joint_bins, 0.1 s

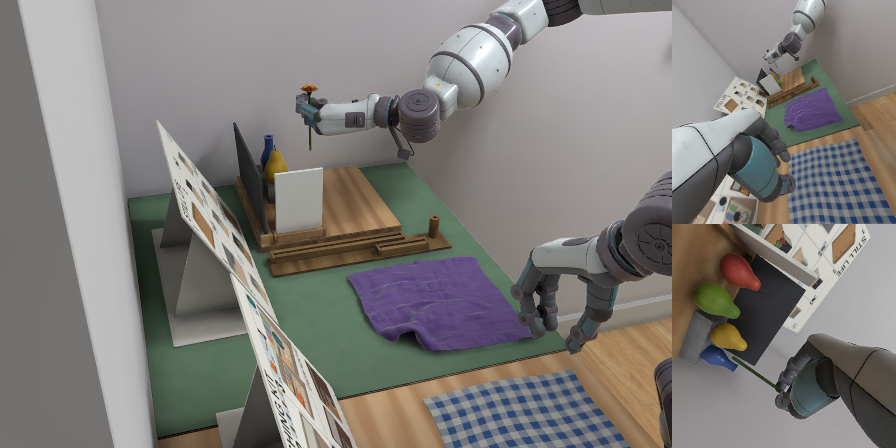R joints 92 48 -101 93 -27 -64 26, 896 -357 241, 65 -76 0, 76 65 -1, 0, tips 21 47 153, 30 66 155, 6 67 155. L joints 96 92 -92 129 91 -42 -18, 487 352 235, 0 0 -100, -64 77 0, 23, tips 22 -36 154, 30 -80 155, 6 -80 154. Torso joints 499. Base. Camera 705 1078 807, 8 -85 -51, -100 -10 1

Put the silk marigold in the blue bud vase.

130 125 129 116 127 137 131 0 128 128 128 128 128 128 128 128 128 128 128 128 128 128 128 128 50 128 128 128 128 128 128 128 128 128 128 128 128 128
